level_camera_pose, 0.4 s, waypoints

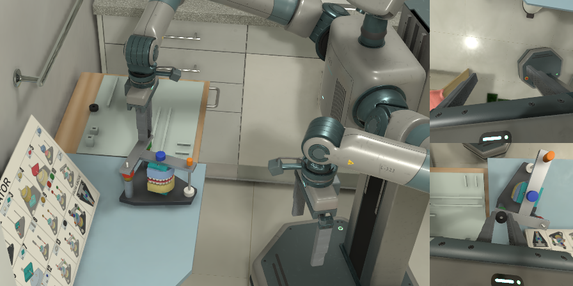R -153 1175 1406, 0 100 0, -21 0 -98, 29. L 224 1066 953, 0 100 0, -19 0 98, 128. Base. Camera 1319, 2 65 76, 100 -3 0
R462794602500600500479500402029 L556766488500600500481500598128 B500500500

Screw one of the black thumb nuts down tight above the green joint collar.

R462794602500600500405500468001
